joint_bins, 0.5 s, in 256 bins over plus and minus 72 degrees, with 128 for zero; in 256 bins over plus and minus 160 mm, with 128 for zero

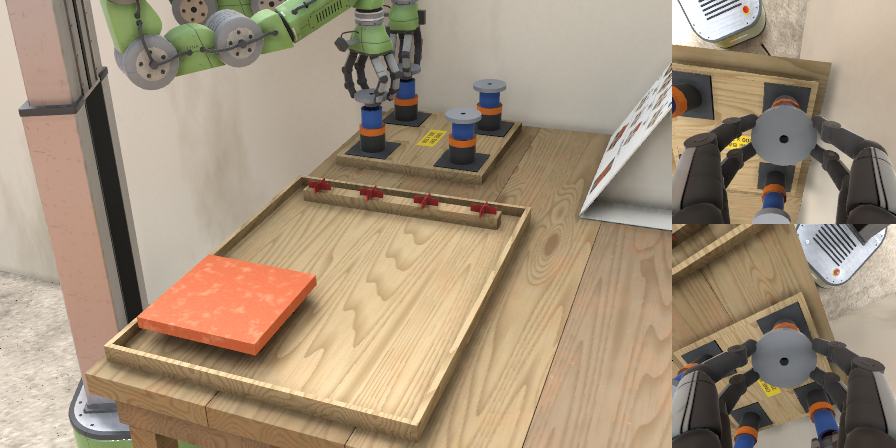R joints -25 8 73 32 120 148 14, 529 10 953, 0 0 -100, -65 76 0, 57, tips 19 -36 146, 18 37 147, -18 36 147, -18 -36 146. L joints 0 23 56 33 122 146 11, 617 197 949, 0 0 -100, 35 94 0, 57, tips 19 37 146, 18 -36 146, -18 -38 146, -18 37 147. Torso joints 689. Base. Camera 455 -1688 1515, -1 89 -46, 100 -1 -5

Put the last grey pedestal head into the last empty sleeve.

128 128 123 131 131 125 131 86 128 128 128 128 128 128 128 128 128 128 128 128 128 127 124 131 131 125 130 85 128 128 128 128 128 128 128 128 128 128 128 128 128 128 128 128
